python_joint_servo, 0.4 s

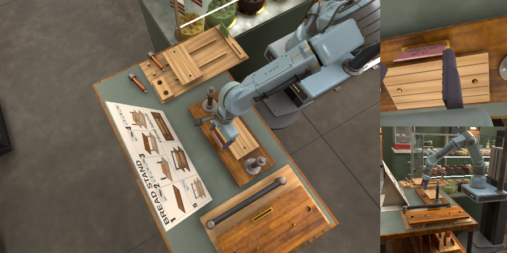R joints -43 44 -42 98 -125 -38 -14, 640 144 104, 35 1 -94, 4 -100 0, 72. Torso joints 522. Base. Camera 799 329 853, -11 -30 -95, -87 49 -5
arm.servo_j([-0.744, 0.764, -0.727, 1.710, -2.175, -0.663, -0.244])
arm.gripper.move(0.072)
torso.move(0.522)
base.move(0.000, 0.000, 0.000)

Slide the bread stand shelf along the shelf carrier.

arm.servo_j([-0.740, 0.726, -0.676, 1.689, -2.126, -0.689, -0.232])
arm.gripper.move(0.031)
